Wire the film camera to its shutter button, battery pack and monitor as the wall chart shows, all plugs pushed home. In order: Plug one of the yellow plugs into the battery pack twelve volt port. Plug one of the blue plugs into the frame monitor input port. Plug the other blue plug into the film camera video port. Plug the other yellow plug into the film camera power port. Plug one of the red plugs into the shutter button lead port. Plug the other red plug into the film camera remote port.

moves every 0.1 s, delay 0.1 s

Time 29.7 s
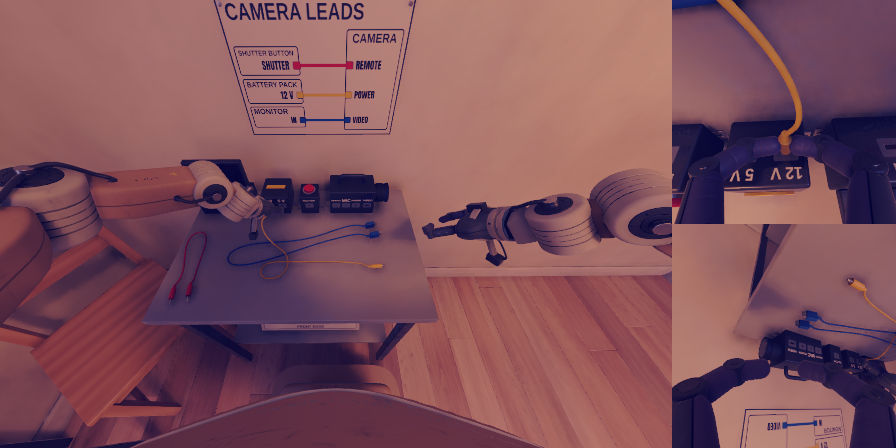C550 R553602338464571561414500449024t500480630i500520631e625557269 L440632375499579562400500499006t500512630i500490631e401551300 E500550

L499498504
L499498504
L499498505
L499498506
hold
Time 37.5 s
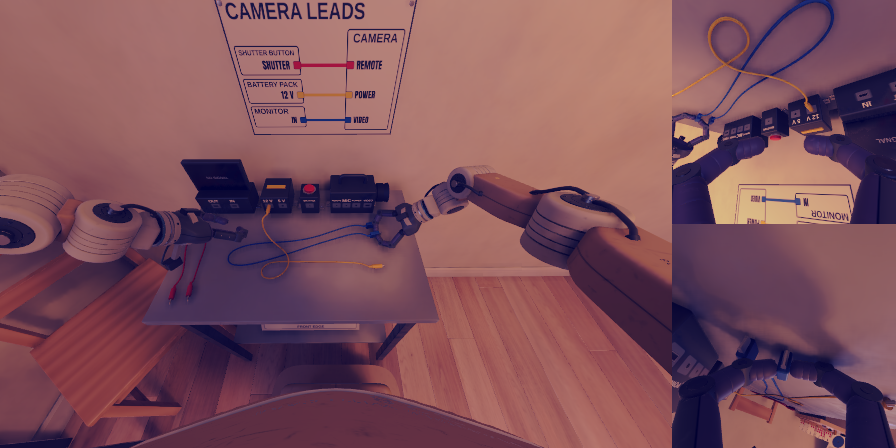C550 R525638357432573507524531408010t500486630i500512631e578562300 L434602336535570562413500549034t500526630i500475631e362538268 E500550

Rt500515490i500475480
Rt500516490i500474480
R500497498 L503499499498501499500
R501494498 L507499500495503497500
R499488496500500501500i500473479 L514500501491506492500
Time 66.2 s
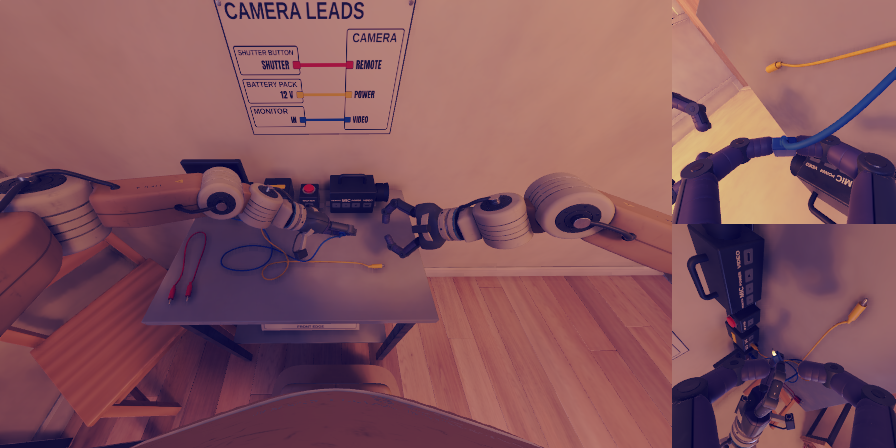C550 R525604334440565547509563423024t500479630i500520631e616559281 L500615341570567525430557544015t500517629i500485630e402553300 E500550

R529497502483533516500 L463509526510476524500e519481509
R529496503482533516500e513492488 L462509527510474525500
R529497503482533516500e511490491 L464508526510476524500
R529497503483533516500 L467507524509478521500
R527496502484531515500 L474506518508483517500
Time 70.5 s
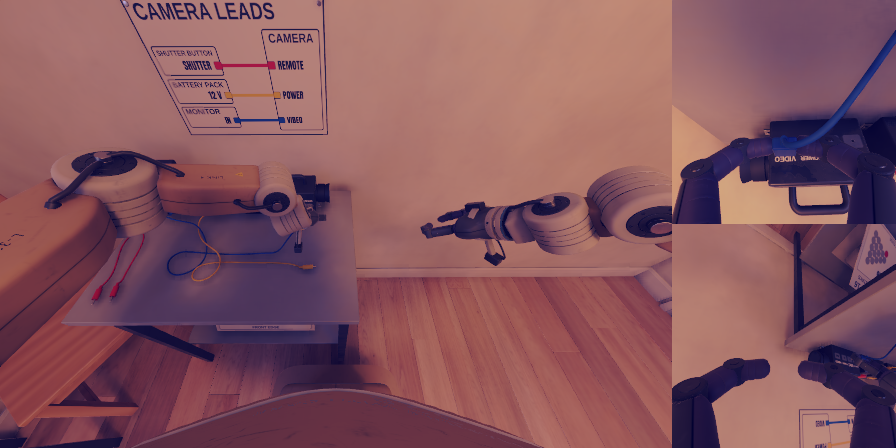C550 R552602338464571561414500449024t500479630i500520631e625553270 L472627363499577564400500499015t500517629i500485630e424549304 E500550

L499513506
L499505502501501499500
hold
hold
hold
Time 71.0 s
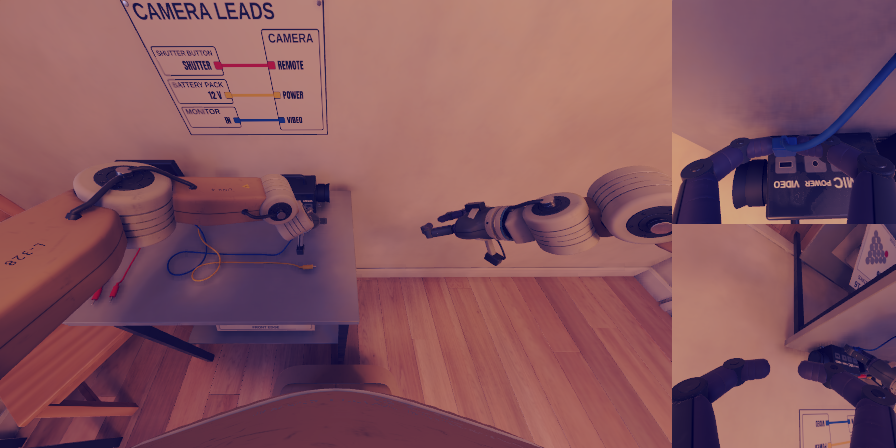C550 R552602338464571561414500449024t500479630i500520631e625553270 L472634366500576565400500499015t500517629i500485630e426553303 E500550

L499497504
L500496510499499500500
L500496513
L500495514
L499496511
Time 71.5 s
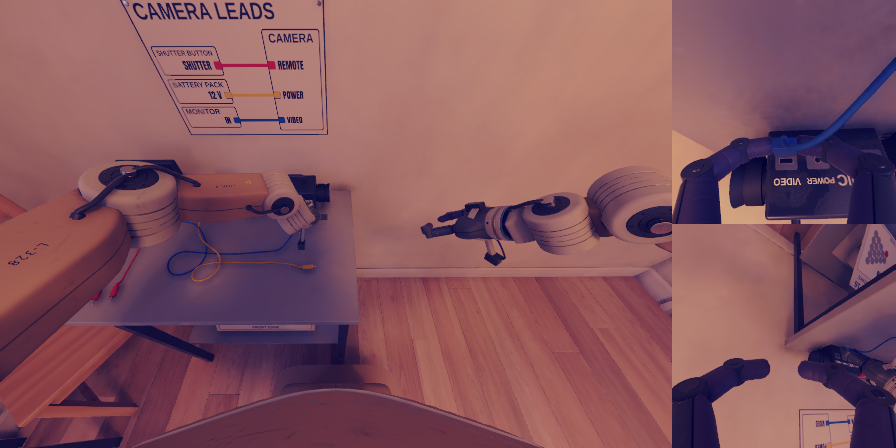C550 R552602338464571561414500449024t500479630i500520631e625553270 L472633370499577564400500499015t500517629i500485630e428553303 E500550

L499497507
L498498505
L499499504
L500499503
L499499503
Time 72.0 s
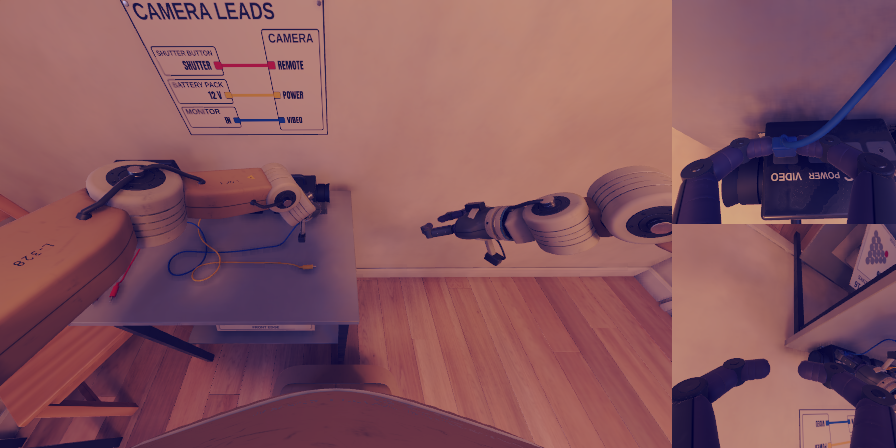C550 R552602338464571561414500449024t500479630i500520631e625553270 L472633375499577564400500499015t500517629i500485630e430553303 E500550

L499498504
L499498505
L499498505
L499498505
L499498506
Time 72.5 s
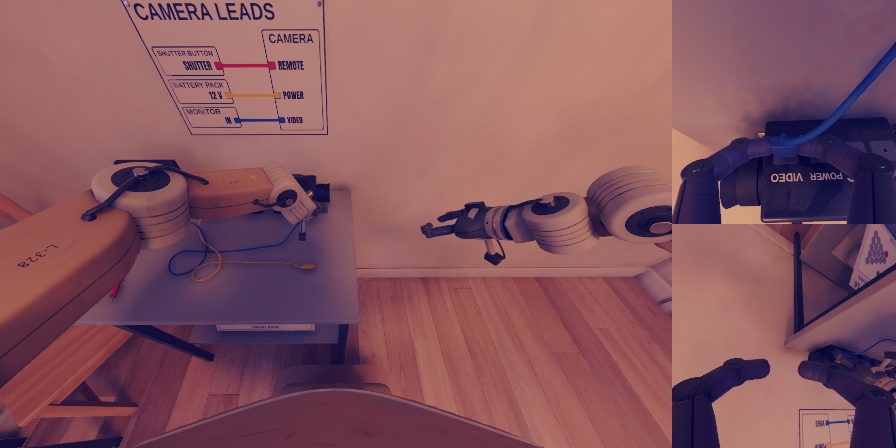C550 R552602338464571561414500449024t500479630i500520631e625553271 L472633376499577564400500499015t500517629i500485630e431553304 E500550

L499497507
L499497508
L499498507
hold
hold
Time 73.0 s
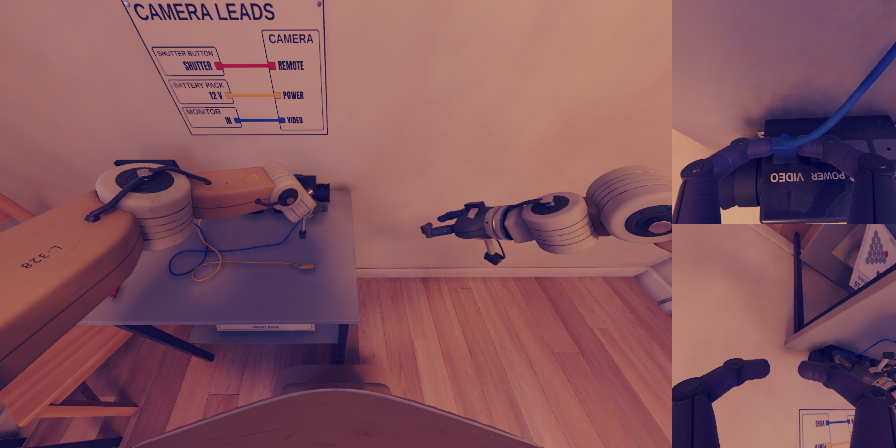C550 R552602338464571561414500449024t500479630i500520631e625553271 L472633378499577564400500499016t500517629i500485630e432553304 E500550

hold
L499497503
L499497501
L499498499
L499498497
hold
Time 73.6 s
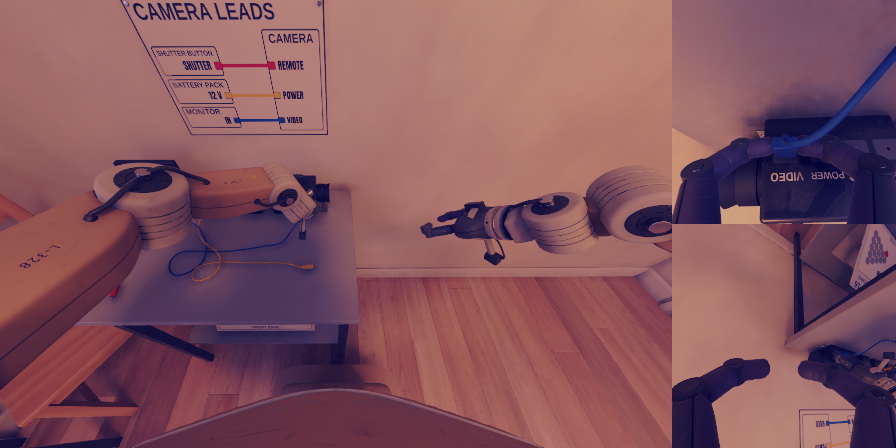C550 R552602338464571561414500449024t500479630i500520631e625553271 L472633377499577564400500499015t500517629i500485630e432553303 E500550

hold
hold
L499498497
hold
L499499497
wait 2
Lt500491495i500515492
Lt500500499i500501500
Lt500502500i500498500
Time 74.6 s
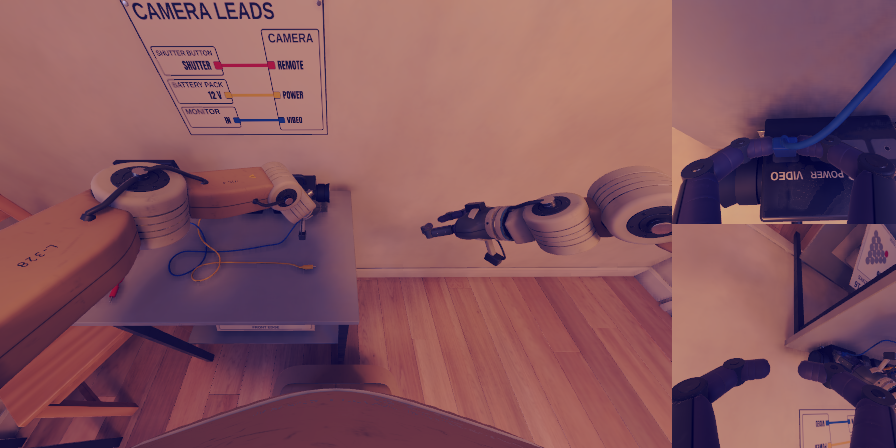C550 R552602338464571561414500449024t500479630i500520631e625553270 L472633377499577564400500499015t500517629i500485630e431553303 E500550

Lt500504500i500496500
Lt500506501i500493499
Lt500506500i500493499
Lt500502500i500496500
hold
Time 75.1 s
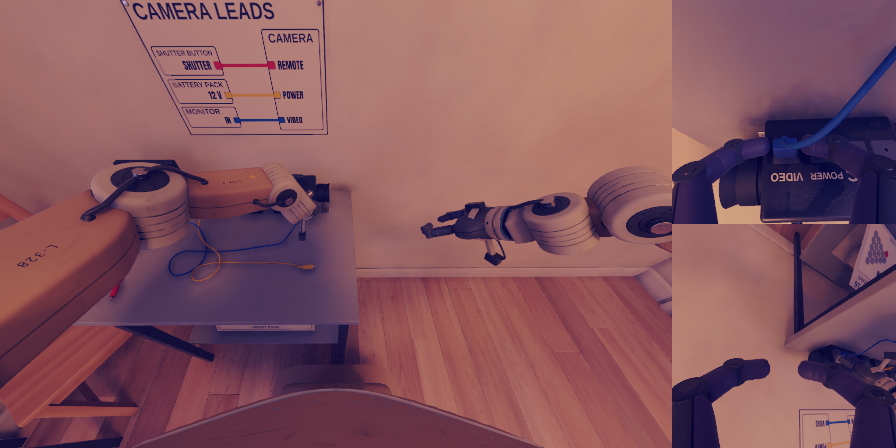C550 R552602338464571561414500449024t500479630i500520631e625553270 L472633376499577564400500499028t500524630i500479630e431553303 E500550

L499497498
L499495496
L499490493
L499483490e495486503
L498477484500503500500e486482504
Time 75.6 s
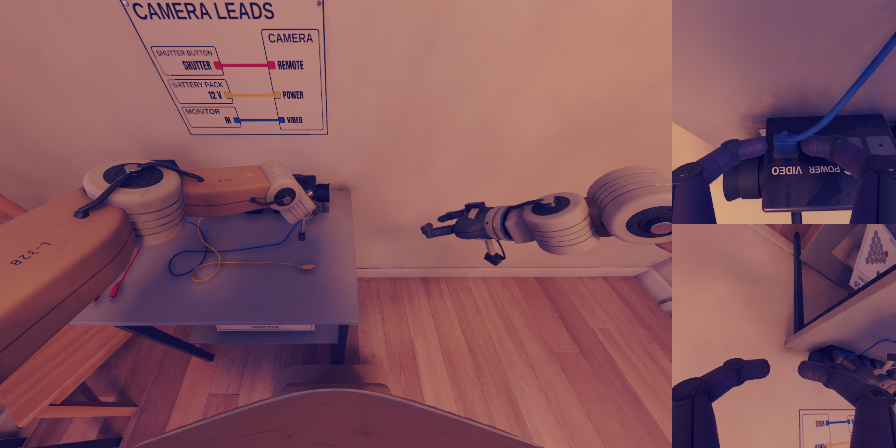C550 R552602338464571561414500449024t500479630i500520631e625553270 L472630374499577564400500499030t500523629i500477630e430552303 E500550

L498477477499508500500
L498481471500516500500
L497489467500525500500
L496497465499532500500
L495502463499537500500
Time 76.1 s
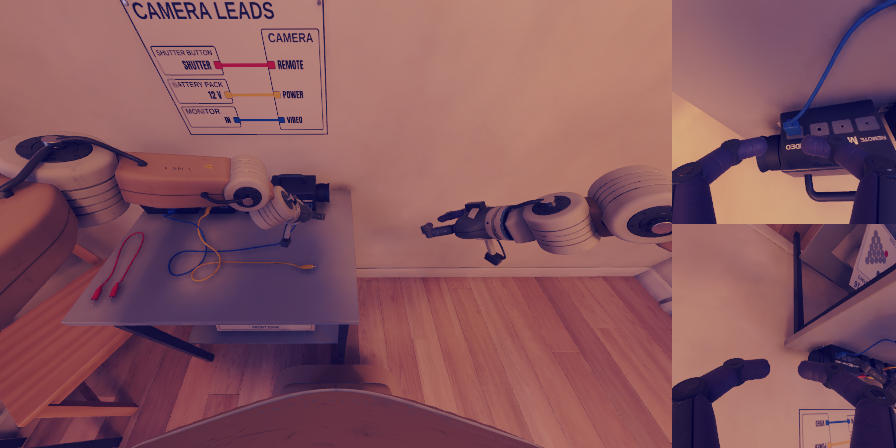C550 R552602338464571561414500449024t500479630i500520631e625553270 L472622361517577562404500526030t500523629i500477630e414543304 E500550

L496505462500540499500
L497505463500541499500e461498485
L497505463500542499500e469498486
L497505463500542499500e478497489
L497506465499540499500e490498495
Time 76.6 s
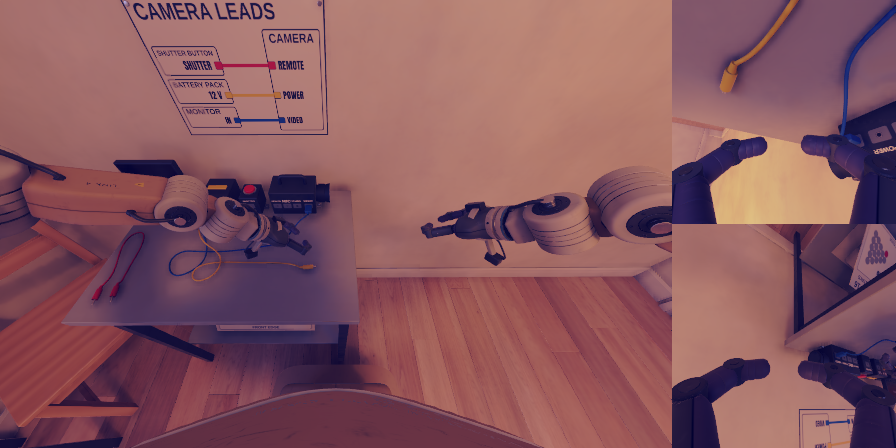C550 R552602338464571561414500449024t500479630i500520631e626553270 L471625341553577536444500583029t500523629i500477630e392541297 E500550

L498504470499535499500e498497499
L498503477500527499500
L499501483500519499500
L499501490500511499500
L499500496500505500500
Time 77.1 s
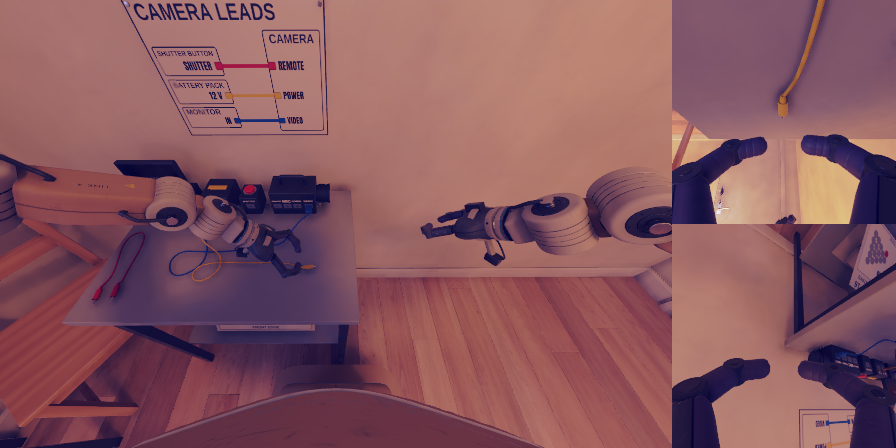C550 R552602338464571561414500449024t500479630i500520631e626553270 L471628328564577506491500600029t500523629i500477630e389540296 E500550

hold
L500498499
hold
L502502500t500497500i500502499
L505508500t500494499i500507498
L507514501500499500500t500497500i500502499
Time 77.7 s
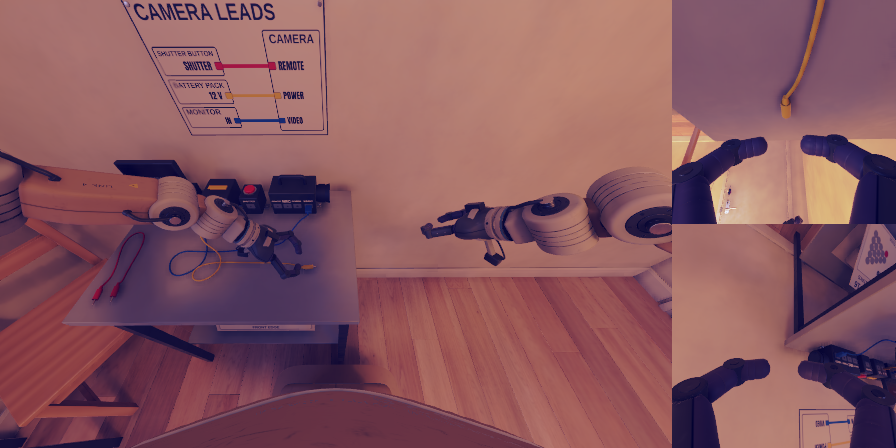C550 R552602338464571561414500449024t500479630i500520631e626553270 L472629328564577504493500600027t500522629i500478630e390540297 E500550

L507519501t500495498i500507497
L505521501t500502501i500499501
L502519500t500502501
L500514499
L500507499i500498501
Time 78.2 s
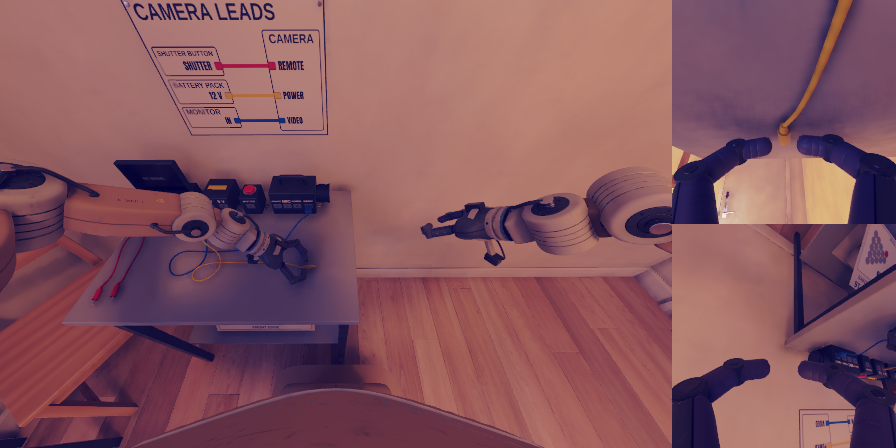C550 R552602338464571561414500449024t500479630i500520631e626553270 L474639328564577504493501600022t500520630i500481630e395548298 E500550

L499502499
L499500499
hold
hold
Lt500495500i500505500
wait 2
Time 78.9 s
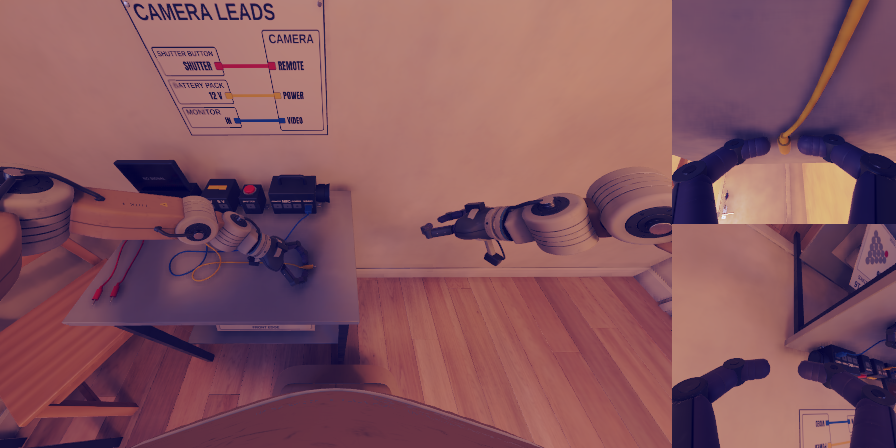C550 R552602338464571561414500449024t500479630i500520631e626553270 L474640329564577505493500600022t500520630i500481630e395550298 E500550

Lt500497500i500504500
Li500504501
Lt500498501i500504501
Lt500497500i500505500
Lt500497500i500505500
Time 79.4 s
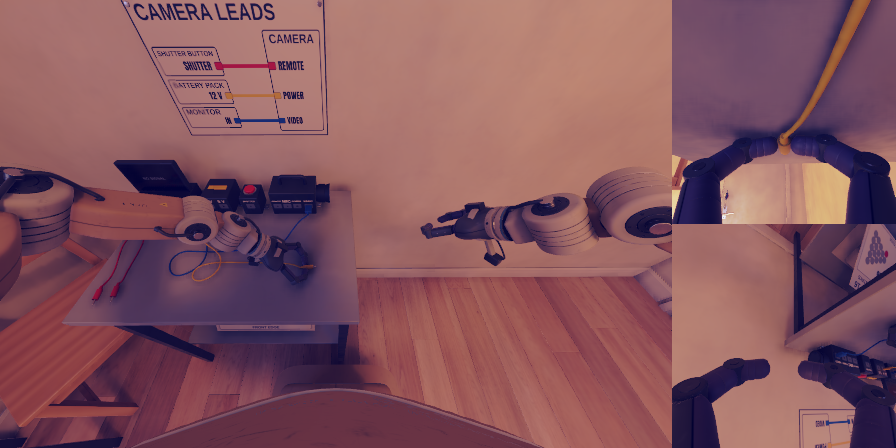C550 R552602338464571561414500449024t500479630i500520631e626553270 L474640328564577505493500600010t500514630i500487631e395550298 E500550

Lt500498498i500505497
Lt500491494i500515490
Lt500485489i500524481
Lt500488492i500520486
Lt500492495i500515491
Lt500494496i500512493
L500498499
L500495499
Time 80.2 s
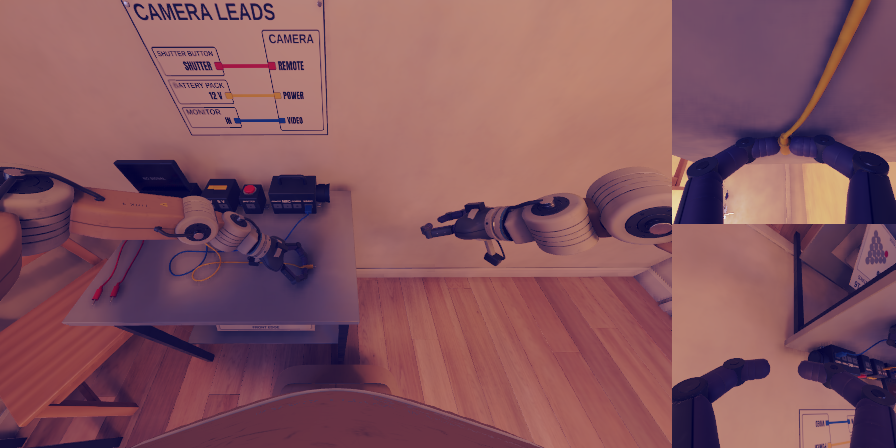C550 R552602338464571561414500449024t500479630i500520631e626553270 L474641328564577505492500600007t500513629i500489630e395550298 E500550

L499490500500499499500
L498483502500496499500
L497480506499491498500
L496479511497484497500e489492496
L493481517496476496500e487496494
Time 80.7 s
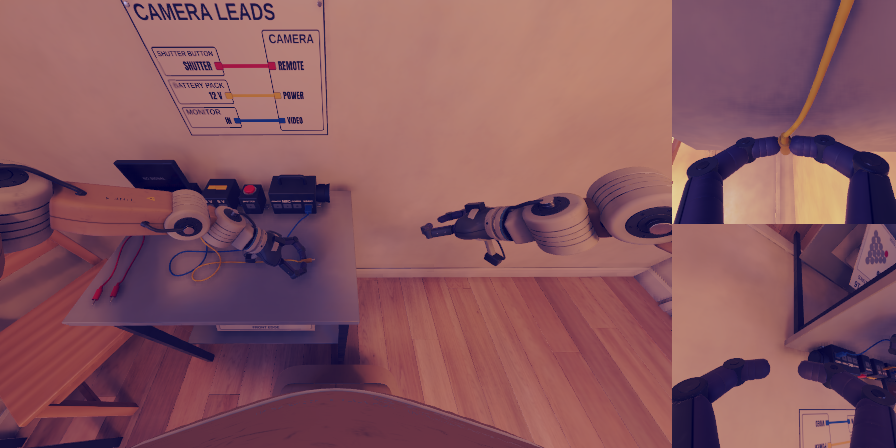C550 R552602338464571561414500449024t500479630i500520631e626553270 L474634331565575510483502598007t500513629i500490630e392547297 E500550

L491487521495469494500e488503493
L491492524495465493500e490509493
L491495525494464494500t500493496i500513492
L491496526494463494500t500491494i500515490
L492496526495462494500t500493496i500513492
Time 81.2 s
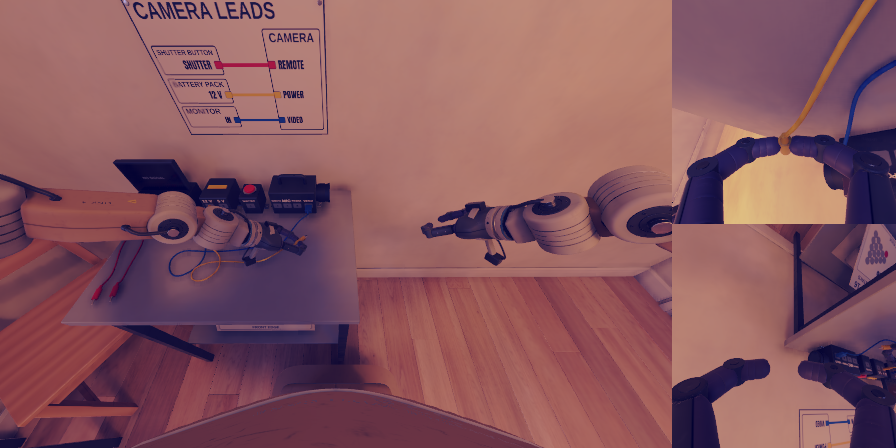C550 R552602338464571561414500449024t500479630i500520631e626553270 L469628344557572540432515571006t500513629i500490630e387547294 E500550

L492496526495462494500t500491494i500515490
L492496527495463494500t500489493i500518488e519506509
L493499526496467494500t500487492i500520486e522505510
L494502524497473496500t500486490i500523483
L496507520497480497500t500484489i500525481
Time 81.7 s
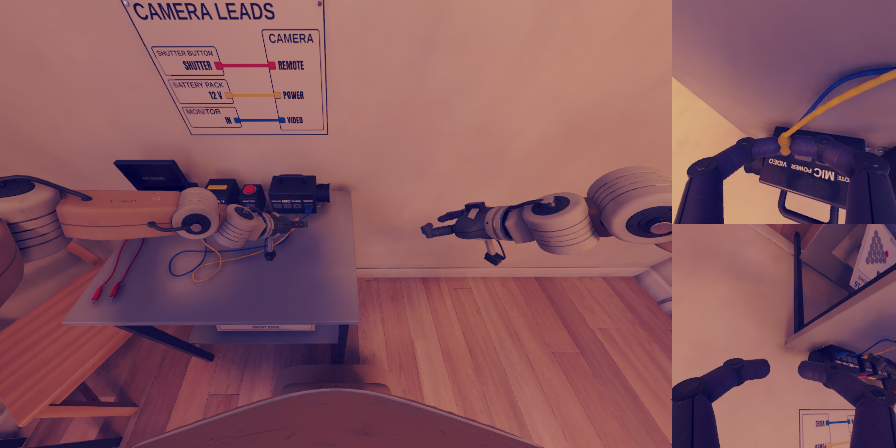C550 R552602338464571561414500449024t500479630i500520631e626553270 L464628359532572562405529514006t500512629i500490630e393552296 E500550

L497511516498488499500
L498511512499494499500i500525482
L499508508t500483489i500526481
L500503504t500486491i500522485
L500501501t500489494i500517489
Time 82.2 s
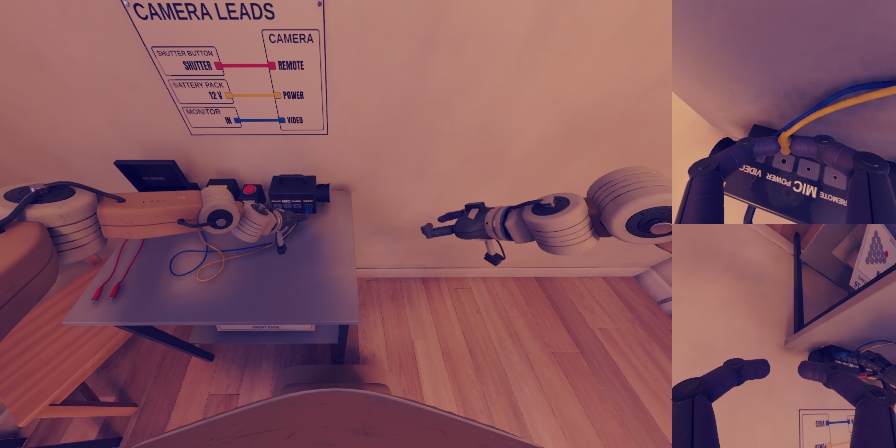C550 R552602338464571561414500449024t500479630i500520631e626553270 L463633367523573564405532499006t500513630i500490630e400556298 E500550

Lt500490495i500515491
Lt500488493i500518488
Lt500486491i500521486
L499497501500500501500t500484489i500524482
L500496506t500482487i500526479
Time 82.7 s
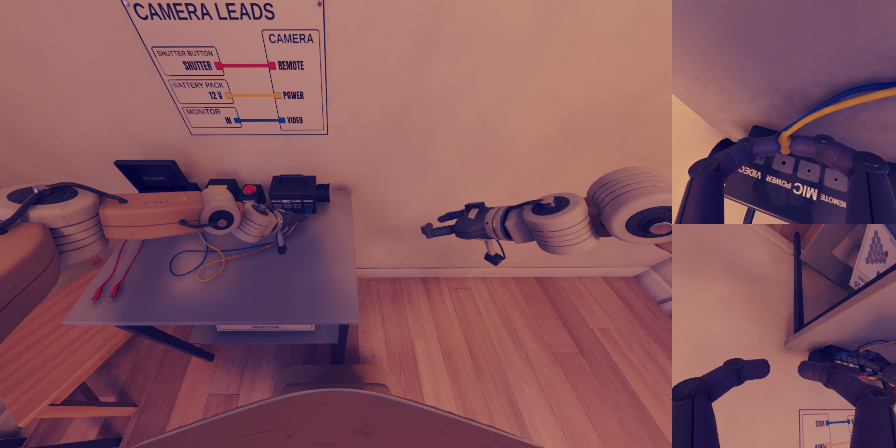C550 R552602338464571561414500449024t500479630i500520631e626553270 L463634367523573565405531499006t500512630i500490631e401557298 E500550

L501494510499501500500t500481487i500527478
L501494511498501500500
L501495511
L501497508i500528478
L500498506
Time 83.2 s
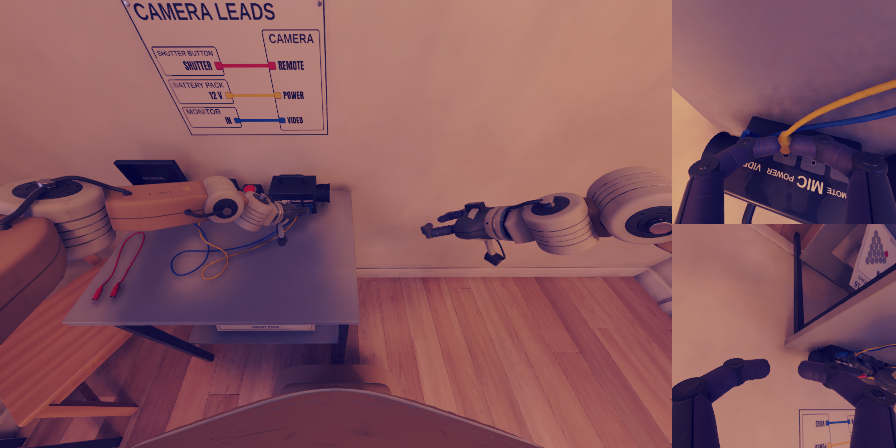C550 R552602338464571561414500449024t500479630i500520631e626553270 L463632372524574563405531499006t500512630i500490631e403555300 E500550

L500498505
L499498505
L499498505
hold
hold
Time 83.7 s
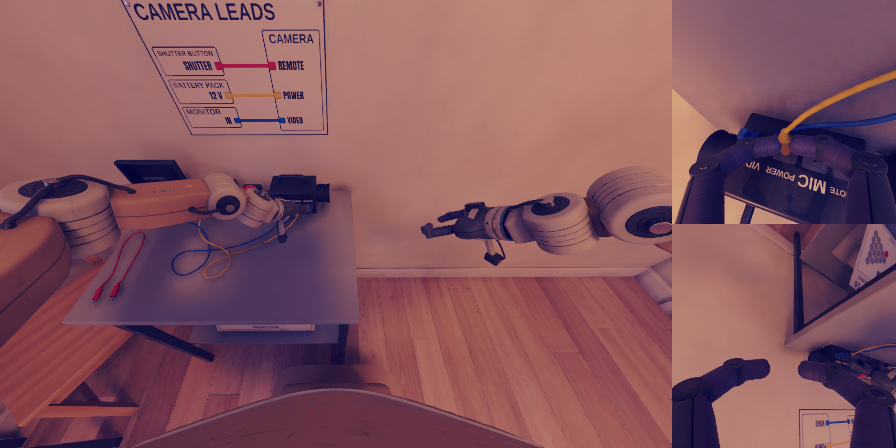C550 R552602338464571561414500449024t500479630i500520631e626553271 L463632374524574563405531500005t500512630i500490631e405555300 E500550

hold
L500498504
hold
L499497505
hold
L500498506500499500500
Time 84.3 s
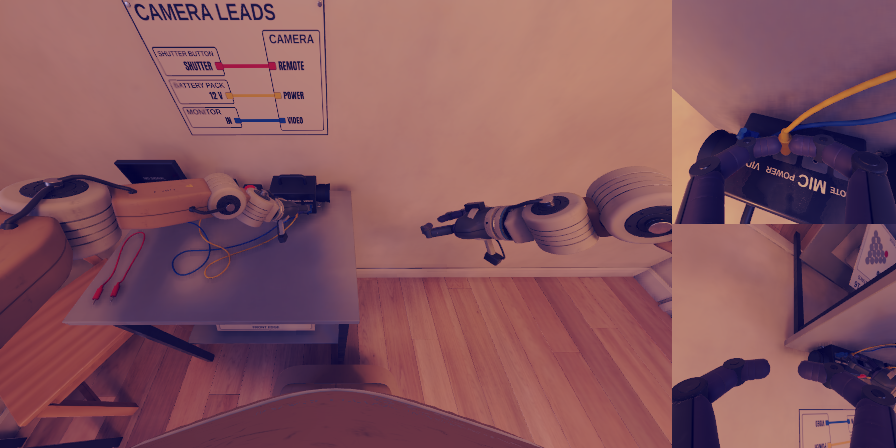C550 R552602338464571561414500449024t500479630i500520631e626553271 L463632374524574563405531500006t500512630i500490631e405555301 E500550

L500498506
L500497506
L499497507
hold
L499497508
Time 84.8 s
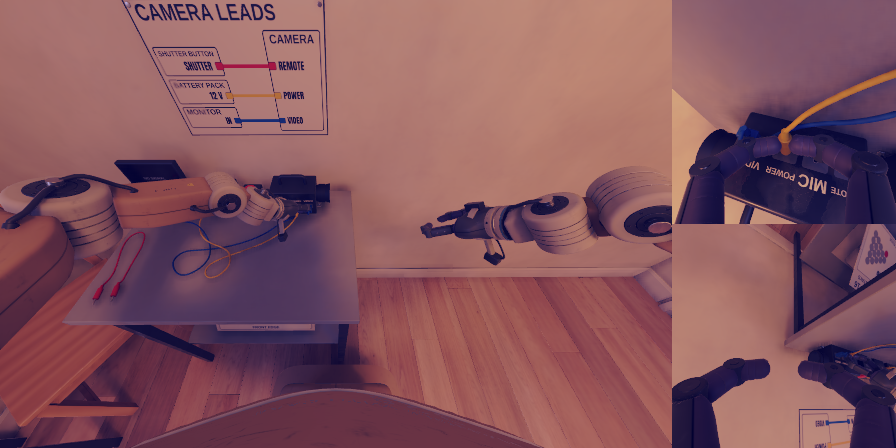C549 R552602339464571561414500449024t500479630i500520631e626553271 L463632375524574562405531500006t500512630i500490631e405555301 E500550

hold
L499497509
hold
L500497509
L500497509
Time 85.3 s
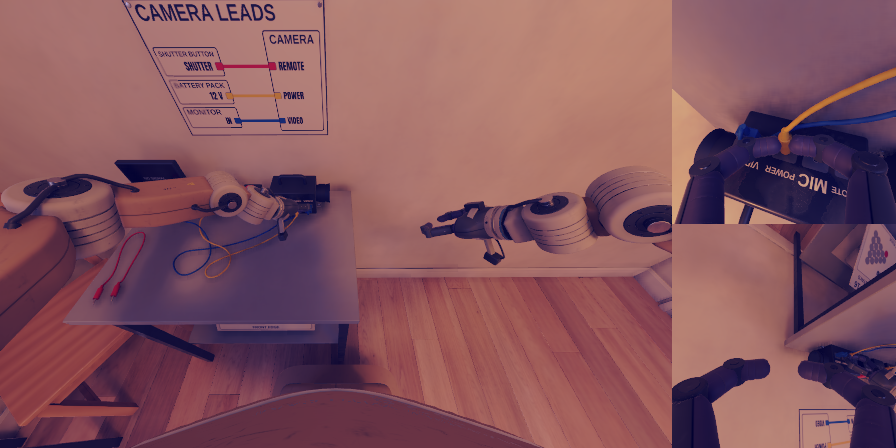C549 R552602339464571561414500449024t500479630i500520631e625553271 L463632376524575562405531500006t500512630i500490631e406556301 E500550

L499497509
hold
hold
hold
hold
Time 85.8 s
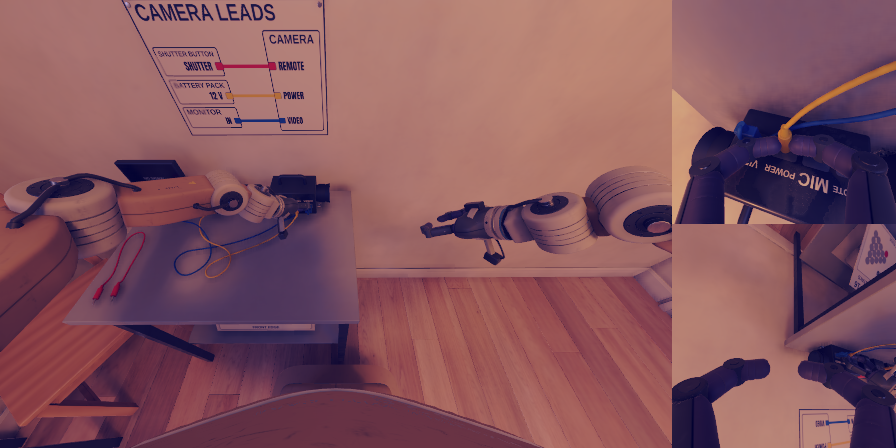C549 R552602339464571561414500449024t500479630i500520631e625553271 L463632377524575562405531500006t500512630i500490631e407555301 E500550

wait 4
L500498505
L500498506
hold
L499498507
hold
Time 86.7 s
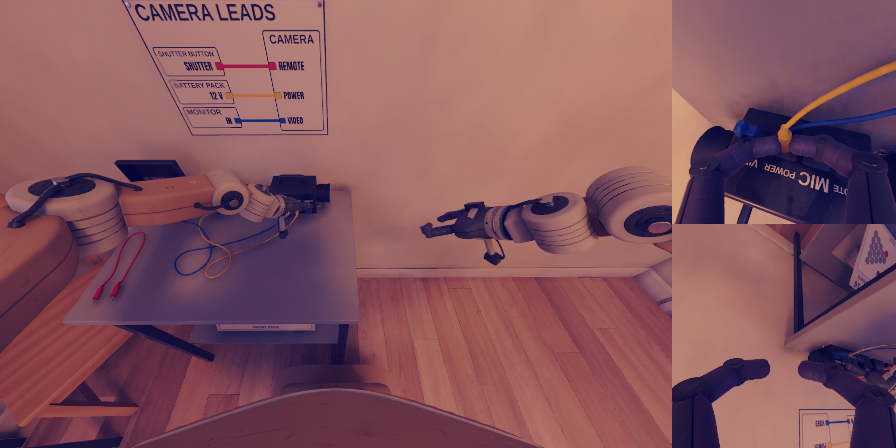C549 R552602339464571561414500449024t500479630i500520631e626553271 L463632377524575562405531500006t500512630i500490631e407555302 E500550

L499498508
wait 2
L499498509
hold
L499497510
hold
L500498510
L500498509
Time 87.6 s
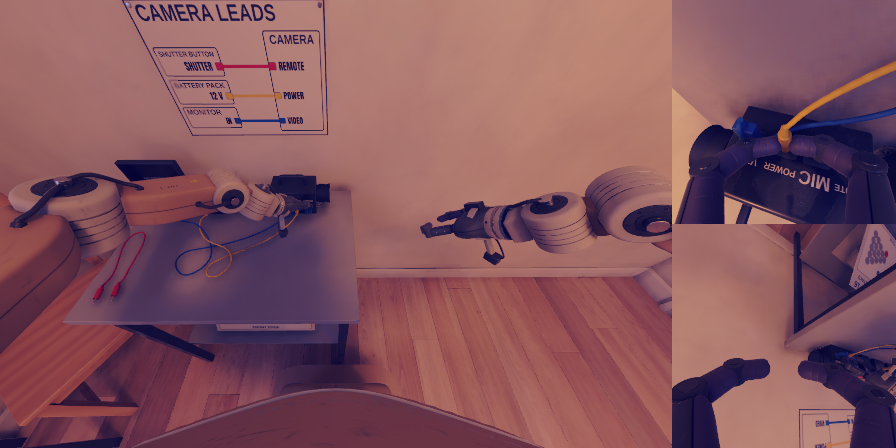C549 R552602339464571561414500449024t500479630i500520631e625553272 L463632378524575562405530500006t500512630i500490631e408556302 E500550

hold
hold
L499498509
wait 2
L500498506
L500498503
L500498500
L500498498
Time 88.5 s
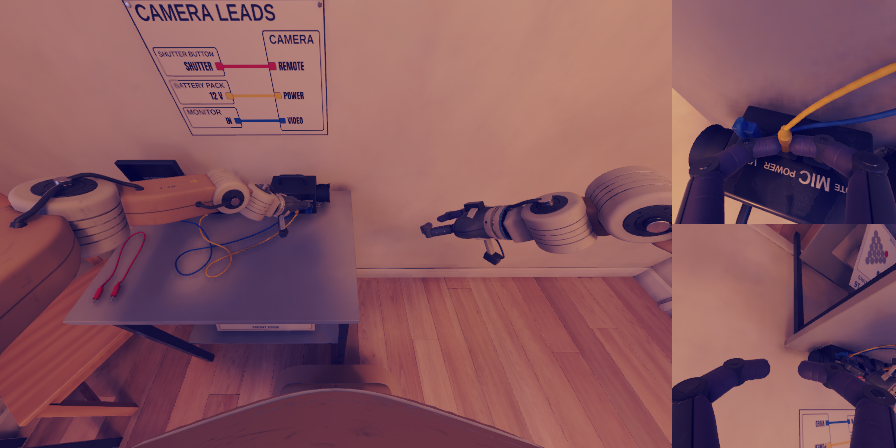C549 R552602339464571561414500449024t500479630i500520631e625553271 L463632378524574562405531500006t500512630i500490631e407556302 E500550

hold
L500499498
hold
hold
Lt500481486
Lt500486490i500520484
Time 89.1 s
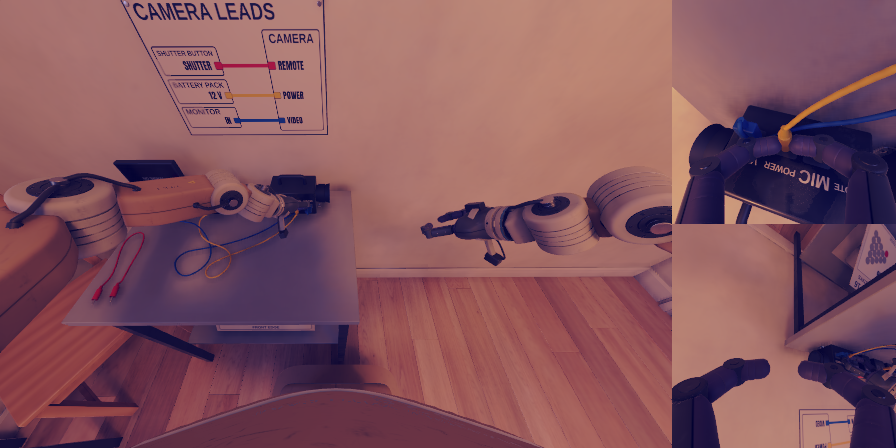C550 R552602338464571561414500449024t500479630i500520631e626553270 L463631377523574563405531499006t500512631i500490631e407555301 E500550

Lt500498496i500504494
Lt500507500i500491499
Lt500509501i500489500
Lt500509502i500487502
Lt500504500i500490501
Lt500500499i500492501
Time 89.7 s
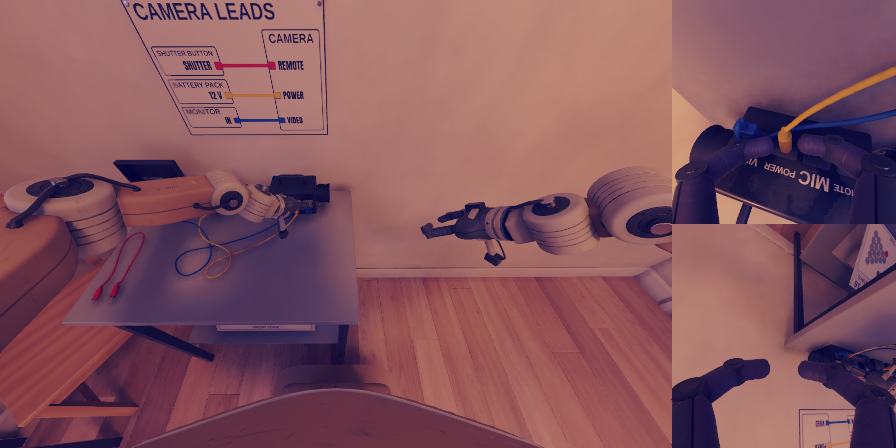C550 R552602338464571561414500449024t500479630i500520631e626553270 L463632377523574563405531499023t500521631i500482630e407555301 E500550

hold
Li500495502
L500498499i500496502
L500496498
L499493496
L497487492i500497502e494490501
L494481489i500501501
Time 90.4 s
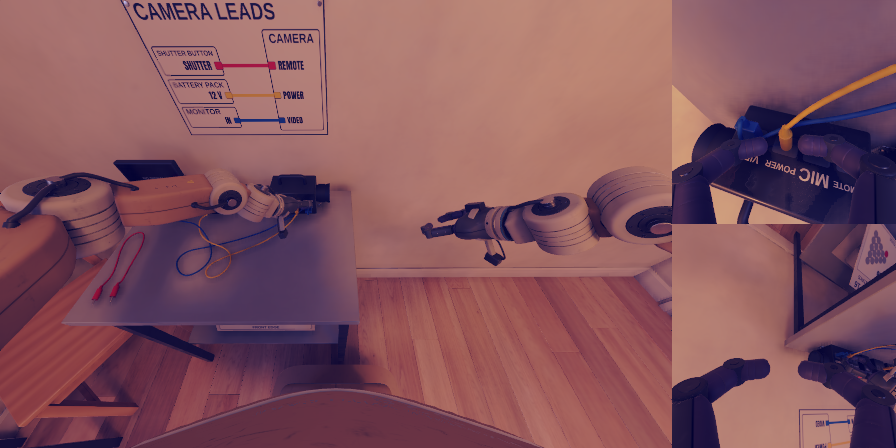C550 R552602338464571561414500449024t500479630i500520631e626553270 L463631376524574563405531499028t500521630i500476631e406555300 E500550

L487475489502497499500i500504500
L480471492503493497500i500504499
L469471501506487494500i500503499
L460475510508482492500
L451478514509477490500e475501487
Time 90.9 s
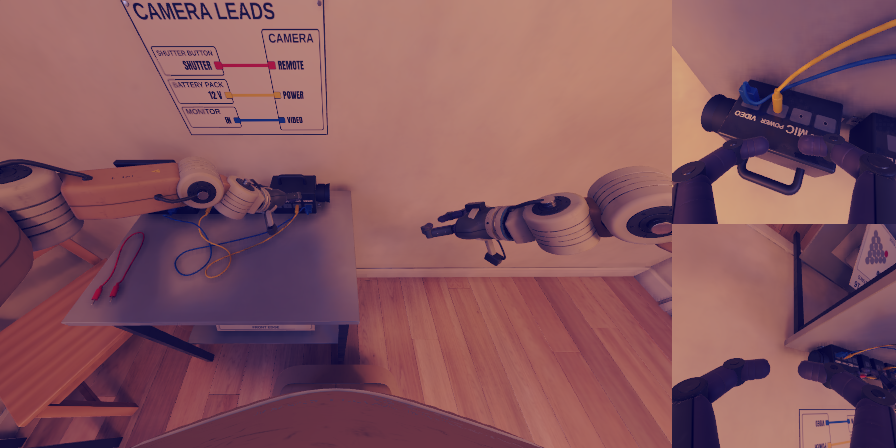C550 R552602338464571561414500449024t500479630i500520631e626553270 L455618373520570569407535491025t500521630i500479631e395549298 E500550

L447481513510475489500e476502486
L443484508509473488500e477504485
L439487503509472488500e479506484
L439490499507472489500e482506485
L439493497506472489500e485506486
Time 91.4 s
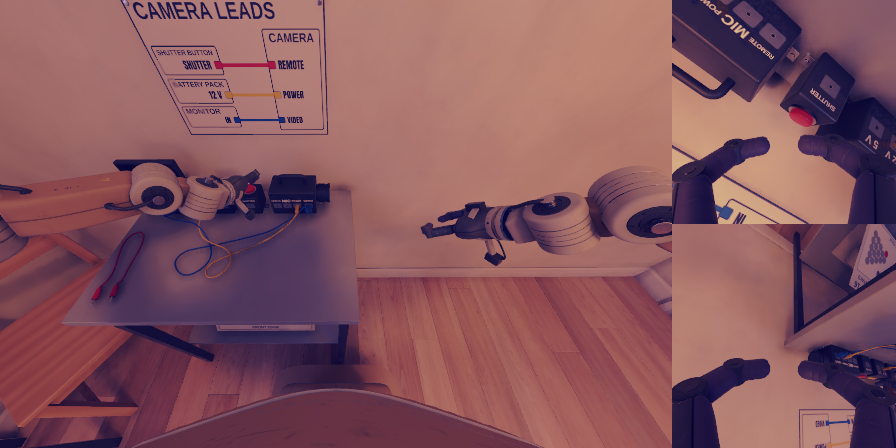C550 R552602338464571561414500449024t500479630i500520631e626553270 L426608379497556583428556459024t500521630i500480631e381550290 E500550

L438496495505472489500e488507487
L439500494503472490500e491509490
L440503494502471490500e498510495
L441505493501471489500e500510497
L443508488500470488500e503511499
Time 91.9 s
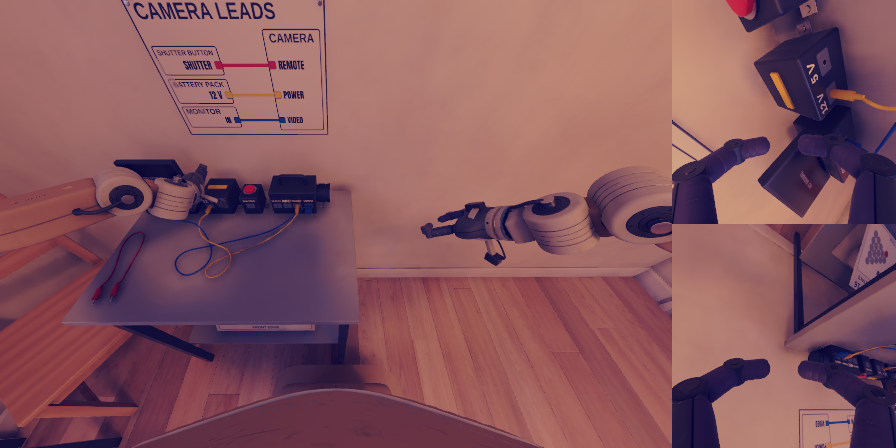C550 R552602338464571561414500449024t500479630i500520631e626553270 L392608377465554577468571437024t500521630i500480631e375554283 E500550

L446511482498470489500e505511501
L449514474496470489500e507511502
L452517468495469487500e509509504
L458518463494468487500
L462518458492467487500
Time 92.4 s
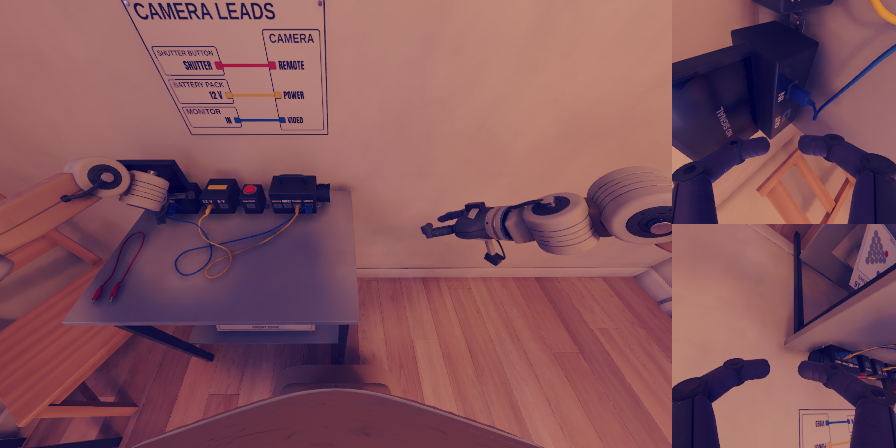C550 R552602338464571561414500449024t500479630i500520631e626553270 L363615366444566549521569431024t500521630i500480631e375559281 E500550

L470517454489468486500
L477515454488469486500
L486510461490474488500
L494507470491481491500e513499511
L498505475492485492500e511502508
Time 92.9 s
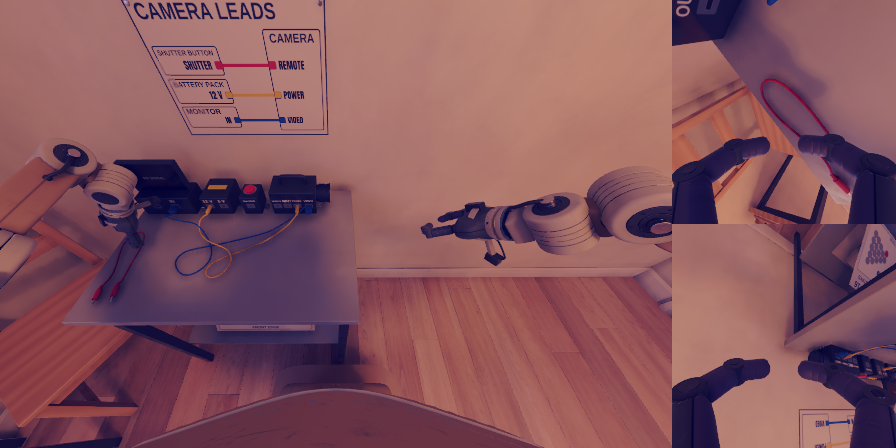C550 R552602338464571561414500449024t500479630i500520631e626553270 L348625342447584505571548448024t500521630i500480631e380558286 E500550

L498507474492486492500e509494509
L498504471490483490500e509481513
L501503464487477487500e508475513
L506503460484476485500e501483505
L510500461484478485500e493496496
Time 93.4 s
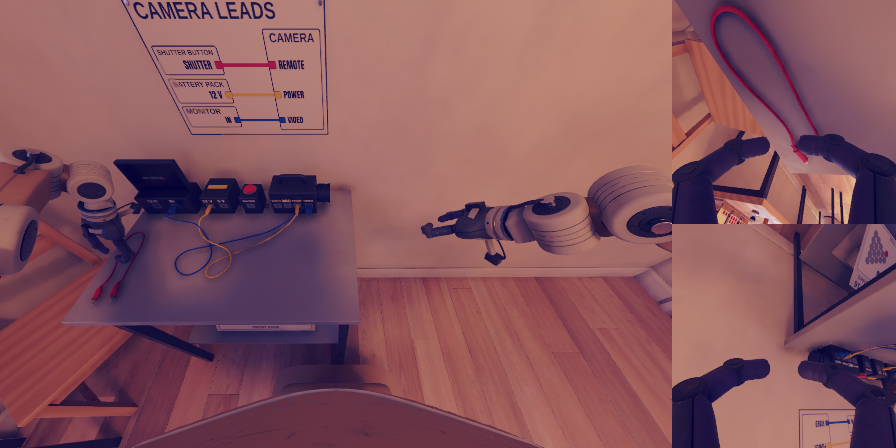C550 R552602338464571561414500449024t500479630i500520631e626553270 L347628327467591475592525469024t500521630i500480631e384552291 E500550

L510498467486482487500e492506493
L508496479490488491500e496511494
L505496488494493495500e499510496
L503497494
hold
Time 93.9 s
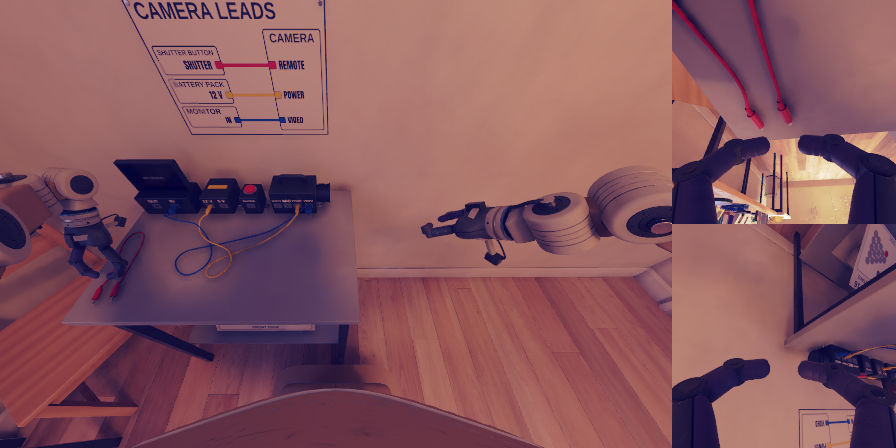C550 R552602338464571561414500449024t500479630i500520631e626553270 L351628313497587450600500493024t500521630i500480631e381553289 E500550

hold
hold
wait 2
L502498498
hold
hold
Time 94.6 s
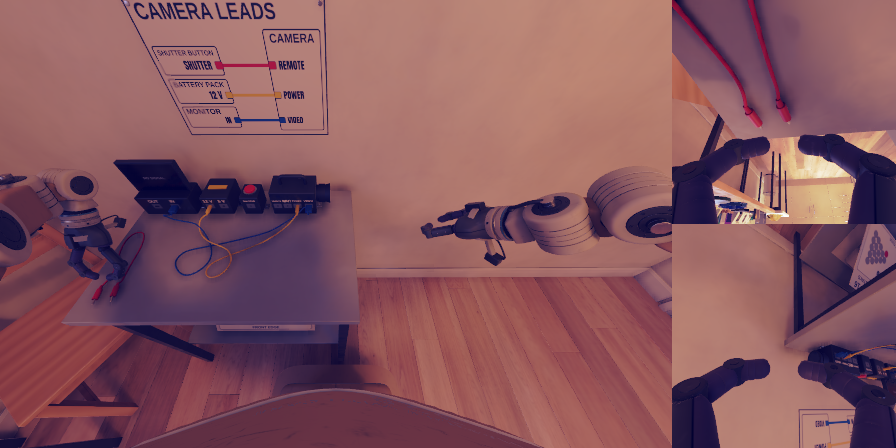C550 R552602338464571561414500449024t500479630i500520631e626553270 L352628313496586450600500493024t500521630i500480631e381553289 E500550

hold
L502503496e500509497
L502510494500501499500e500515495
L501516492500502499500e501520494
L501517493e503520494
